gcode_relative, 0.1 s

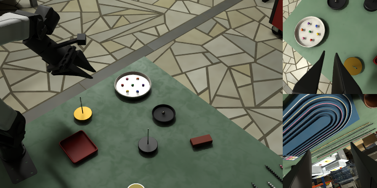R 316 -307 130, 59 3 -81, 22 95 20, 75. L 337 341 136, 55 -33 -77, -76 -58 -29, 19. Camera 27 -423 898, 37 58 -72, 85 -53 0

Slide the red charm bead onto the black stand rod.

T2 G91 G1 X4.0 Y0.3 Z-0.2 A4.8 B-1.6 C-5.2 S19.5
